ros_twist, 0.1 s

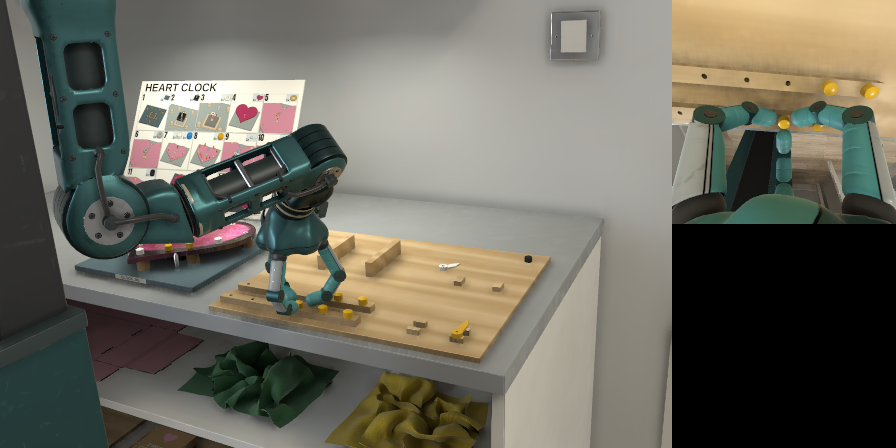R 318 -43 878, 0 0 -100, -34 -94 0, 21, tips 0 -19 136, 16 9 136, -16 9 137. Base. Camera -411 -641 1314, 77 55 -32, 56 -82 -7

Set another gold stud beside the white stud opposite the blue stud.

twist: {linear: {x: 0.000, y: 0.000, z: 0.000}, angular: {x: 0.00, y: 0.00, z: 0.00}}
gripper: {position: 0.021}
thumb: {thumb_x: 0.000, thumb_y: 0.000, thumb_z: 0.000}
index: {index_x: 0.000, index_y: 0.000, index_z: 0.000}
middle: {middle_x: 0.000, middle_y: 0.000, middle_z: 0.000}
cmd_vel: {linear: {x: 0.000, y: 0.000}, angular: {z: 0.00}}
